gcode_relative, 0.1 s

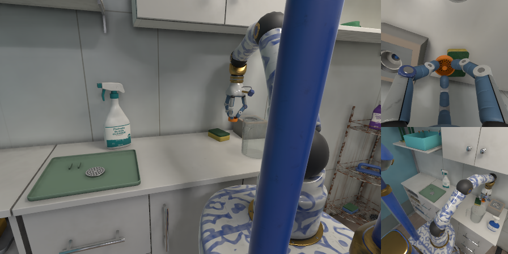R 581 -146 121, -1 0 -100, 26 97 0, 27, tips 0 -19 147, 20 11 147, -20 11 146. Base. Camera -247 339 368, 90 -30 -32, -31 -95 3

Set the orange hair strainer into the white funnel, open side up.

G91 G1 X6.3 Y-22.0 Z0.3 A0.0 B0.0 C0.0 S12.5
